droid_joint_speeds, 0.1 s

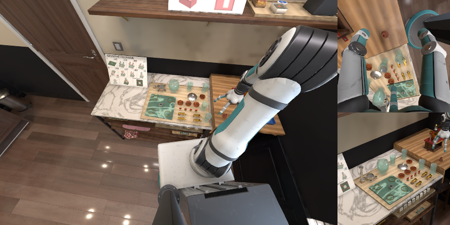R joints 41 19 119 0 42 -131, 398 -295 1124, 0 0 -100, 0 100 0, 158, tips 0 -90 147, 85 -28 147, 53 73 147, -53 73 147, -85 -28 147. Torso joints 862. Base. Camera 8 177 1792, 50 -6 -86, -13 -99 0

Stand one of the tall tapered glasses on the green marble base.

[-0.05, 0.03, 0.04, -0.01, -0.07, 0.23, 0.00, 0.000, 0.030, 0.000, -0.030, 0.010, 0.000, -0.020, -0.030, 0.000, 0.020, -0.030, 0.000, 0.030, 0.010, 0.000, 0.000, 0.000, 0.000, 0.00]
